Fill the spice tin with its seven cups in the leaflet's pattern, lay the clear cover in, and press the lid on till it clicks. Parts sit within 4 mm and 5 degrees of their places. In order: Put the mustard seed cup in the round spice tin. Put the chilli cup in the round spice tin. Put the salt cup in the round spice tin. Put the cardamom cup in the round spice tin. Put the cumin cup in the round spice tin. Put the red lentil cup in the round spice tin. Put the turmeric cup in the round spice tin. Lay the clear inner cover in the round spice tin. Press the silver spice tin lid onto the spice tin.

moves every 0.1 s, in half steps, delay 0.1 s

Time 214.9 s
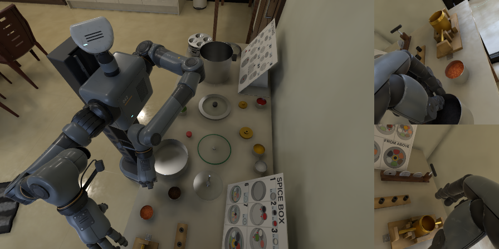C557 R438646260500600500556500417096t517487622i529606623m506607625r482607621e354656291 L451691308500600499484501599000t517455620i524443624m506445622r487458557e500632402

L562498584502504500500e554506589
L564500585502504500500
L562504584500504500500
L559508582500504500500
L554514575502504500500
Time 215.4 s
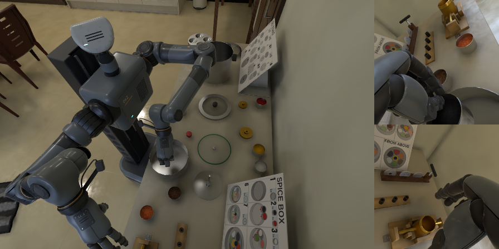C557 R438646260500600500556500417096t517487622i529606623m506607625r482607621e355656291 L467691330500600498487502599000t517455620i524443624m506445622r487458557e513632427

L546516562
L533518545502502500500
L523516531
L513510516
hold
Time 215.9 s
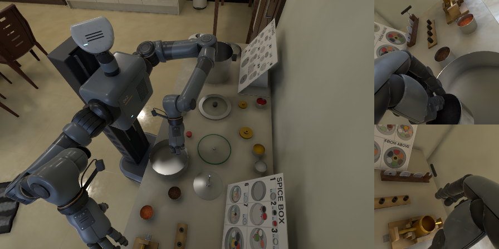C557 R438646261500600500556500417096t517487622i529606623m506607625r482607621e355656291 L477695344500600498489502599000t517455620i524443624m506445622r487458557e517634446

hold
hold
L500504502494500501500
L501506506488500500500
L502508512482500499500
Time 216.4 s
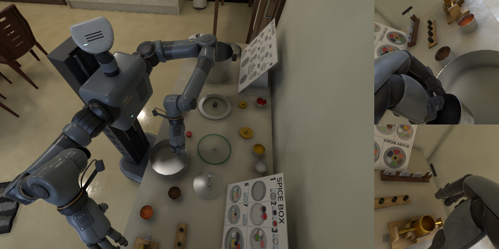C557 R438646260500600500556500417096t517487622i529606623m506607625r482607621e355656291 L477695344500600496489504599000t517455620i524443624m506445622r487458557e517635448

L502510512479500497500
L500516510484500498500
L501520506488500500500t504474486i498519491r500499499
L503526504
L500528502
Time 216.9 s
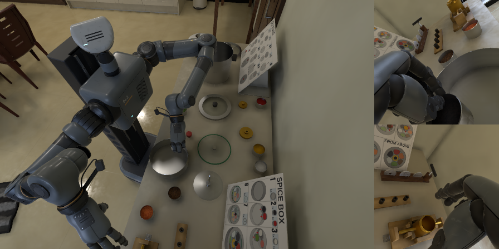C557 R438646261500600500556500417096t517487622i529606623m506607625r482607621e355656291 L478700346501598481489519598000t517455620i524443624m506445622r486457556e517641456

L500526500
L500526500
L500532500
L500540500
L500536502
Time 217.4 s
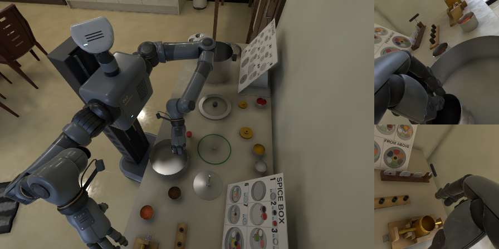C557 R438646261500600500556500417096t517487622i529606623m506607625r482607621e355656291 L478708346501598481490519598000t517455620i524443624m506445622r486457556e517645456

L500526502t503480490i499515494m500511495
L500516500t501493497i500505498m500504498
L500508500t500501500i500499500m500499500
Lt500501500i500499500
Lt500502500i500499500m500499500
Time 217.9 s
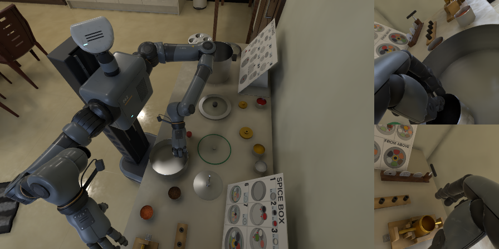C557 R438646261500600500556500417096t517487622i529606623m506607625r482607621e355656291 L478713346501598481490519598000t518456620i525441624m506444623r486457556e517648455

Lt500502500i500499499m500499499
Lm500499499
Lt499502501i500499500
Lt499503501
L500502500
Li500502500
L500500500
L500482500t500503501
L502460502t500508502i500498500m500497501r500500501
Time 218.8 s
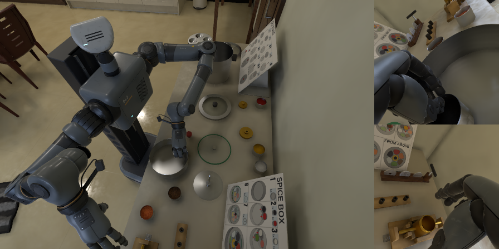C557 R438646261500600500556500417096t517487622i529606623m506607625r482607621e355656291 L478713346501598481490519598000t517457620i525441624m506442622r486457556e517648455

L507442507500498500500t500509502i500496500m500496501r500501505
L518438513500494500500t500508502i500496501m500496502r500503506
L539452528500488500500t500505502i500497501m500497502r500502507
L559472543502482502500t500503501m500498501r500501505
L576488557502478502500t500502501r500500504
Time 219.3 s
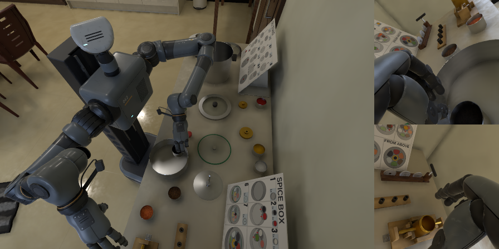C557 R437646260500600500556500417096t517487622i529606623m506607625r482607621e355656291 L482700349502598481485519597014t517468623i525437625m506437624r487460563e516640461

L585498564502474502500m500499500
L589502565502472502500
L589502563502474502500
L589500563502474502500
L591500565502472502500
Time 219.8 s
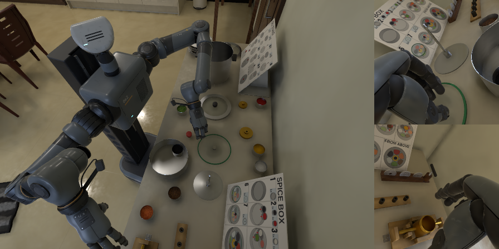C557 R438646261500600500556500417096t517487622i529606623m506607625r482607621e355656291 L505698365505599484462517591017t517470624i525436625m506436624r487460566e509635482

L589502563502472502500
L589502563502474502500
L589500563504474501500e473484533
L589500563502472502500e476484526
L589500563502472500500
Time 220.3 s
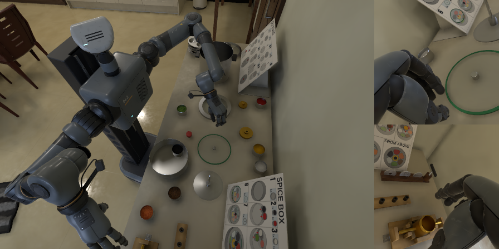C557 R438646261500600500556500417096t517487622i529606623m506607625r482607621e355656291 L529699383506599487440514579017t517470624i525436625m506436624r487460566e500632494

L589502565502474500500
L587500563502474502500
L589500563502472502500
L589500563502472502500
L591500565502472500500
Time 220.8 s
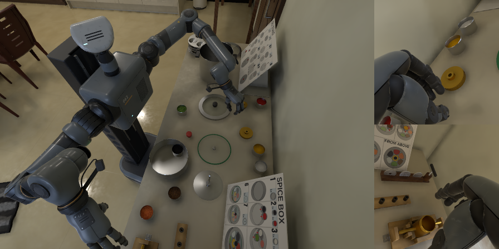C557 R438646261500600500556500417096t517487622i529606623m506607625r482607621e354655291 L553699401508599491422512562017t517470624i525436625m506436624r487460566e496631499

L589500565502474500500
L589500563502474502500
L586500562502474502500
L584502560502474500500
L571510552502478500500
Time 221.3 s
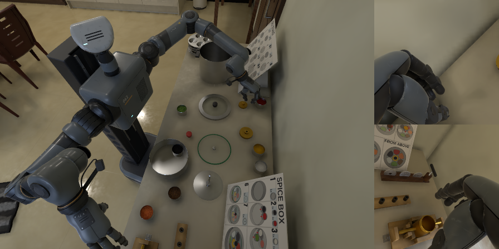C557 R438646261500600500556500417096t517487622i529606623m506607625r482607621e354655291 L578699418508600495409509541017t517470624i525436625m506436624r487460566e497633498

L555520540502482500500e516506483
L534530523502490500500
L518534511502496498500
L507526505
hold
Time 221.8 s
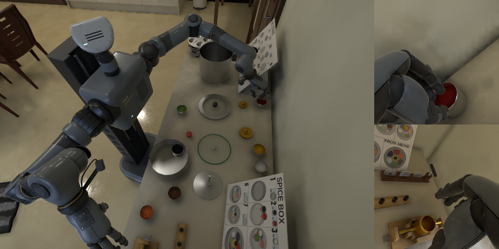C557 R438646261500600500556500417096t517487622i529606623m506607625r482607621e354656291 L590705428508600498404508528017t517470624i525436625m506436624r487460566e501635495

hold
L498498500500498500500
hold
L500500500500500500500
hold
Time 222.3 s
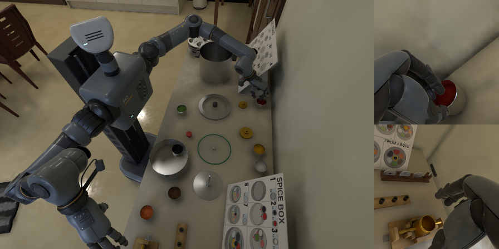C557 R438646261500600500556500417096t517487622i529606623m506607625r482607621e354655291 L591707428508600498404509527017t517470624i525436625m506436624r487460566e501636495

L500502500
L502514498
L503528495
L504534497
L502530500t500497500i500502500m500503500
L500522500t500495499m500502500
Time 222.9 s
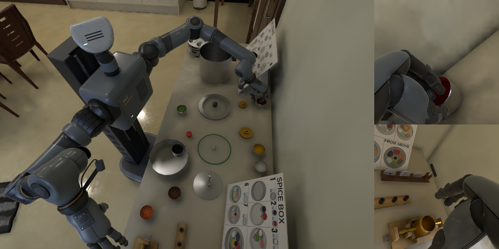C557 R438646260500600500556500417096t517487622i529606623m506607625r482607621e354655291 L591712427508600498404508527017t517470624i525436625m506436624r487460566e502638493

L498514500t501488496i500506498m500505498r500500498
L500508500t500499500i500501500m500501500r500500501
Lt500503501r500500501
Lt500501500r500500501
Lt501490497i500504499m500505498r500500498
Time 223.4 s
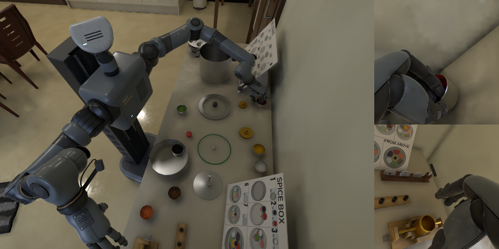C557 R437646261500600500556500417096t517487622i529606623m506607625r482607621e354655291 L591714427509600497404509527009t517466623i525440624m506440624r487460567e502639493

Lt502477491i499511496m500511495r500500497
Lt504467483i499517493m500516492r500500497
Lt505468482i499516493m500515492r500500497
Lm500515492r500500497
Lt505469482i499516493m500516492r500500497
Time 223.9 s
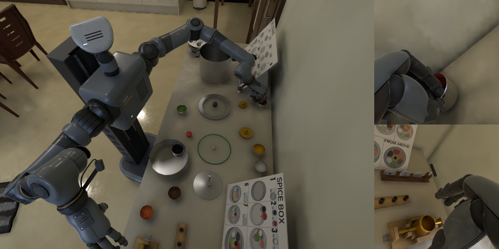C557 R437646261500600500556500417096t517487622i529606623m506607625r482607621e354656291 L591714427509600497404509527000t517459621i524444623m506444622r487459563e502639493

Lr500500497
hold
Lr500499497
hold
L500502502
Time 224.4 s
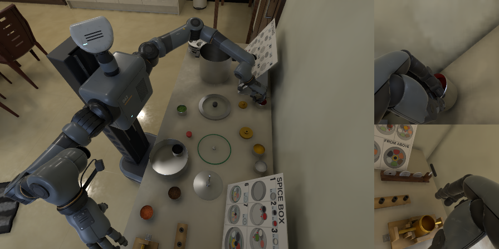C557 R437646261500600500556500417096t517487622i529606623m506607625r482607621e354655291 L591714427509600497404509527000t517459621i524444623m506444623r487459558e502639493

L500496502r500499499
L500488500
L498474500t505471485i499514494m500515492r500499499
L498448500t504478490i499511496m500512494r500499499
L498428498t503480491i499511496m500511494
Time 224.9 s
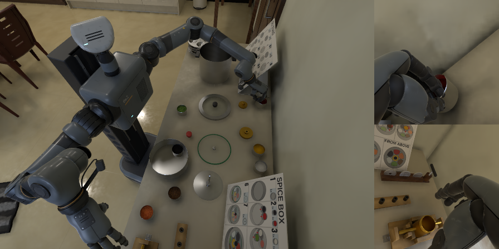C557 R438646261500600500556500417096t517487622i529606623m506607625r482607621e354655291 L591711427508600498404509527000t517458621i524443623m506444623r486457556e502638493

L493424497t503478489i499512495m500512493
L488432490t504474487i499514494m500514492
L473452480500502500500t504471484i499516493m500516491
L456470466t505469482i499517492
L438486453500502500500t505468482i498519492m500518490
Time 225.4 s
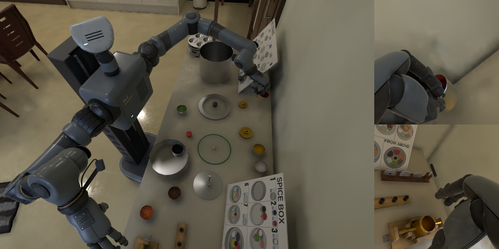C557 R438646261500600500556500417096t517487622i529606623m506607625r482607621e354655291 L587694424509600498404509528000t517458621i524443624m506444623r486457556e499632496

L424494443500502500500
L416500438500502500500
L415498436500504498500e501486494
L415498436
L413498437500502500500
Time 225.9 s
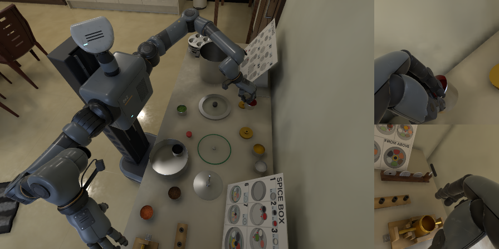C557 R438646261500600500556500417096t517487622i529606623m506607625r482607621e354656291 L566693408510599497405511530000t517458621i524444624m506444623r486457556e498629496

L413498435500504500500
L415498436
L415500436500504500500
L415498436
L415498436500504498500
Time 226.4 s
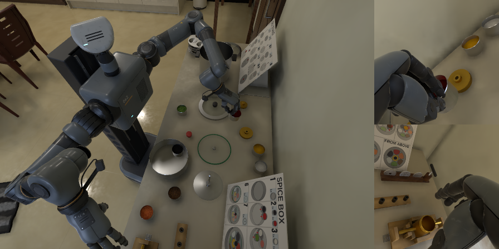C557 R438646261500600500556500417096t517487622i529606623m506607625r482607621e355656291 L543692391511599496406512533000t517458621i524444624m506444623r486457556e503628490

L415498436e533496440
L415498436500502500500
L415498436500504500500
L413498437
L415498436500502498500
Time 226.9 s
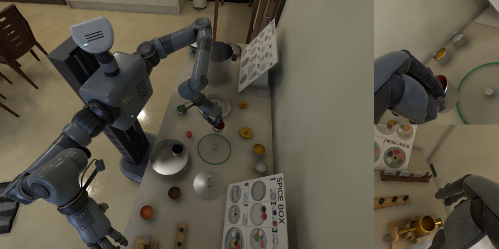C557 R438646260500600500556500417096t517487622i529606623m506607625r482607621e355656291 L520691373512599495407513535000t517458621i524444624m506444623r486457556e512629473

L415498436500504498500
L415496436
L415496436500504498500
L415498436
L415500436
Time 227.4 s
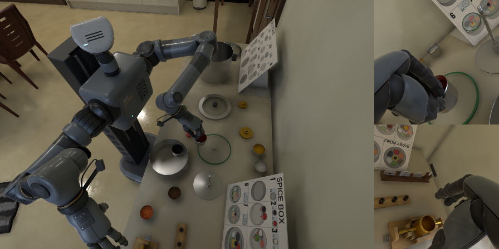C557 R438646261500600500556500417096t517487622i529606623m506607625r482607621e355656291 L497691356513599495409514538000t517458621i524444624m506444623r486457556e516629445

L418504438500504500500
L427510445
L438516455498504498500
L455518469
L470518478
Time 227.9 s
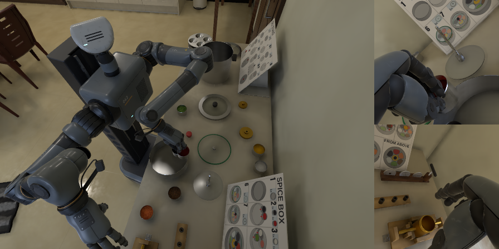C557 R438646260500600500556500417096t517487622i529606623m506607625r482607621e355656291 L477693341514599494410516540000t517458621i524444624m506444623r486457556e510631418

L484512490
L495504497
hold
hold
L498504502497500494500
L498508500495500491500e492490489
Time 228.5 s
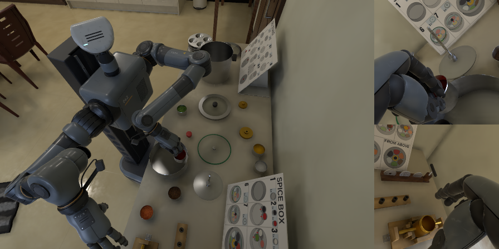C557 R438646261500600500556500417096t517487622i529606623m506607625r482607621e355656291 L474696339514599494410516540000t517458621i524444624m506444623r486457556e507632413

L498516500495500491500e487486484
L500524502497500492500e487488484
L502528502
L502526500t505469483m500519489
L500526500
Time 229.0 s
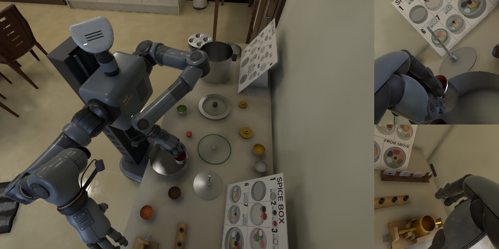C557 R438646260500600500556500417096t517487622i529606623m506607625r482607621e354655291 L474701339521597490411523540000t517458621i524444624m506444623r486457556e505630410

L500526500
L500532500
L500538500
L500536502
L500526502t503475488i499514494m500514492
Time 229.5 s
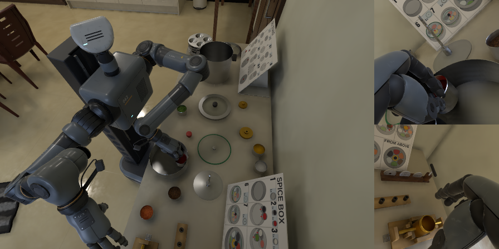C557 R438646260500600500556500417096t517487622i529606623m506607625r482607621e354655291 L474709339521597490411523540000t517459621i524444624m506445623r486457556e504634408

L500516500t501491497i500505498m500505498
Lt500501500i500499500m500499500
L500506500t500501500i500499500m500499500
L500506500t500501500i500498500m500499500
Lt500502500i500498500m500498500
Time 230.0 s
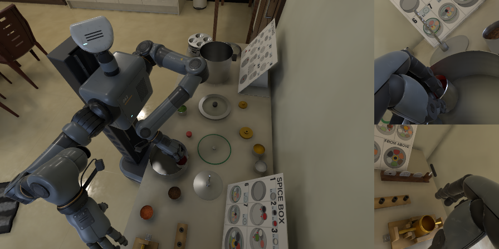C557 R437646261500600500556500417096t517487622i529606623m506607625r482607621e354655291 L474713339521597490411523540002t517461622i524442624m506443624r486457556e504636407

Li500497500
Lt500502500m500498500
Li500498500m500498500
Li500498500
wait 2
L500482500
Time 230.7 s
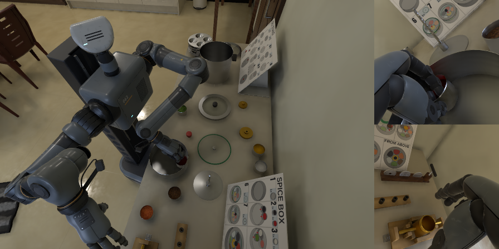C557 R438646261500600500556500417096t517487622i529606623m506607625r482607621e354655291 L474713339521597490411523540007t517463622i525440624m506440623r486457556e504636407

L502460500t500504500i500496501m500496500r500501502
L508442499t500505501i500497501m500497501r500501505
L518438499t500505501r500501506
L540450498500500502500t500504501m500499501r500501505e518476538
L562468494r500501505e523488547
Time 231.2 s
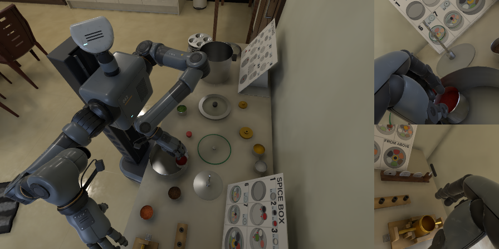C557 R438646260500600500556500417096t517487622i529606623m506607625r482607621e354655291 L476703339521597490411523540015t517468623i525436625m506437624r487458561e505630411

L584484493503500504500r500501504e527494555
L598494491503500504500r500501503
L606498490503500504500
L604500492501500504500
L604502492501500504500
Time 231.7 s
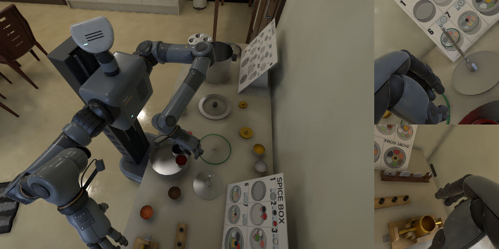C557 R438646261500600500556500417096t517487622i529606623m506607625r482607621e354656291 L499698336518598492411519540017t517470623i525436625m506436624r487460566e512628424

L606502490501500504500
L606500490501500504500
L604500490501500504500
L604500490501500504500
L604502490501500504500
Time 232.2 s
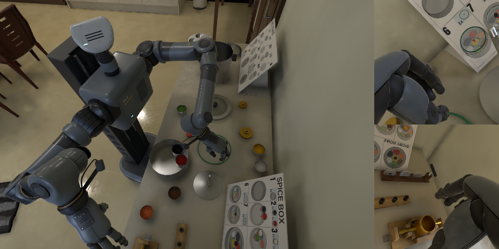C557 R438646261500600500556500417096t517487622i529606623m506607625r482607621e354656291 L527699334514599494410515541017t517470623i525436625m506436624r487460566e514630433

L606500492501500504500
L604500490501500504500
L600502491501500504500
L595504489
L580512492500500502500
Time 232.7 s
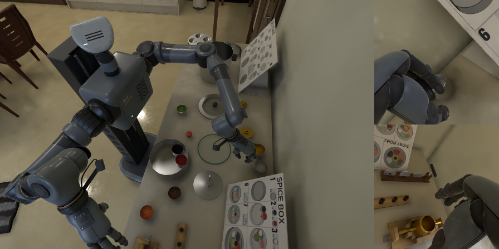C557 R438646261500600500556500417096t517487622i529606623m506607625r482607621e354656291 L555699332509600496409510541017t517470623i525436625m506436624r487460566e515636431

L562522492
L536530494
L516534498
L504522497
L500508498
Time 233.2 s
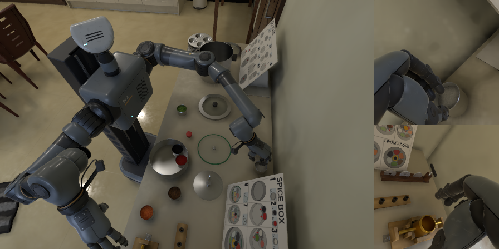C557 R438646260500600500556500417096t517487622i529606623m506607625r482607621e354656291 L570705330508600497409509541017t517470623i525436625m506436624r487460566e513642425

hold
hold
L498514500
L496530499
L498534498
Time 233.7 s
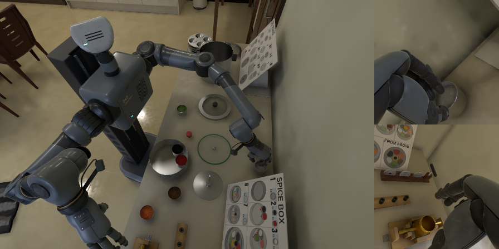C557 R438646261500600500556500417096t517487622i529606623m506607625r482607621e354655291 L570708330508600496409509541017t517470623i525436625m506436624r487460566e513643425

L498528498t500498500i500503500m500502500
L498522500t500497499i500503499
L500516500t501486496i499508497m500507497r500500498
L500508500t500499500i500501500m500501500r500500501
Lt501492498i500505499m500504499r500500499
